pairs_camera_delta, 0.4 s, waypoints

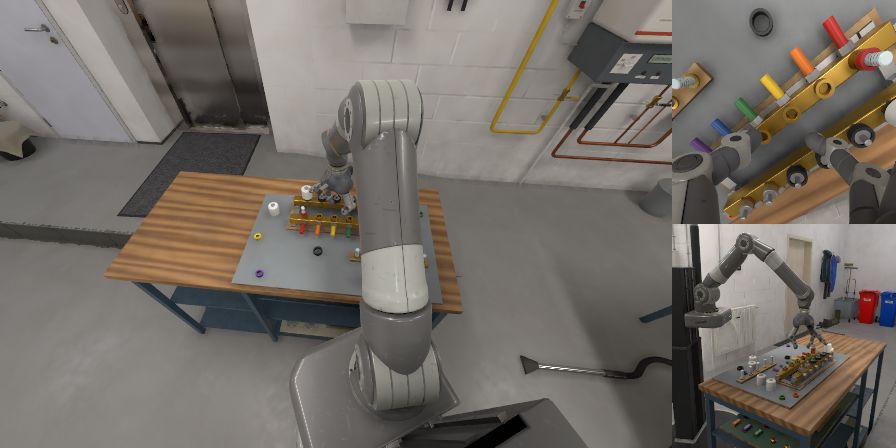R 7 -70 984, 0 63 78, -66 -59 47, 49, tips 0 -37 176, 30 123 158, 0 35 178, -30 124 157. Base. Head -22 51. Camera 861, 0 -63 -77

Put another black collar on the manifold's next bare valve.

position x=-62 y=+83 z=-53 rotation rx=-0.7 ry=-21.2 rz=-26.7 grip=+1 thumb thumb_x=+0 thumb_y=+0 thumb_z=+0 index index_x=+0 index_y=+1 index_z=-1 middle middle_x=+0 middle_y=+0 middle_z=+0 ring ring_x=+0 ring_y=+0 ring_z=+0 | base forward=+0 left=+0 turn_left=+0.0
